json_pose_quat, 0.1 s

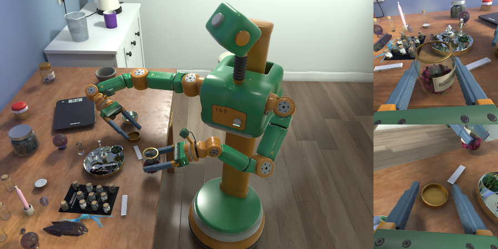R 287 -340 34, 14 88 -46, 99 -15 1, 60. L 418 -182 58, 45 -85 -26, -88 -47 -1, 60. Camera 1015 269 812, -69 -35 -63, -45 90 -1
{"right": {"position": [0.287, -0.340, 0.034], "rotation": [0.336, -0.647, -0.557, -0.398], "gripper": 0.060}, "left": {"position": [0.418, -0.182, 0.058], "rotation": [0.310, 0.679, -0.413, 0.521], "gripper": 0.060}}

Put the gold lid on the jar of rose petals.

{"right": {"position": [0.287, -0.339, 0.019], "rotation": [0.334, -0.647, -0.558, -0.398]}, "left": {"position": [0.418, -0.182, 0.059], "gripper": 0.050}}
